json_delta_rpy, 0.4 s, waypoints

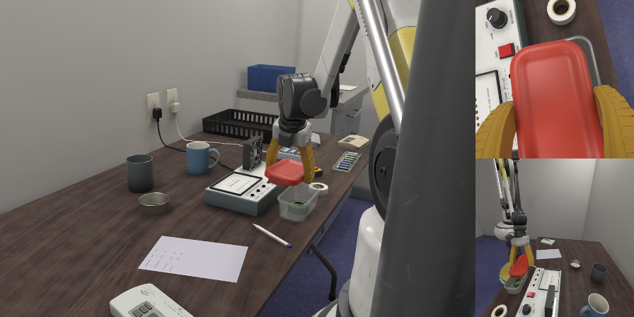R 536 -429 859, 21 -30 -93, -95 -27 -13, 90. Camera -78 400 1260, 66 -67 -33, -71 -70 2

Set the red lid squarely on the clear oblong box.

{"arm": {"position": {"x": -13.2, "y": -30.4, "z": -0.1}, "rotation": {"roll": 0.0, "pitch": -0.1, "yaw": -0.2}, "grip": 0.72}}
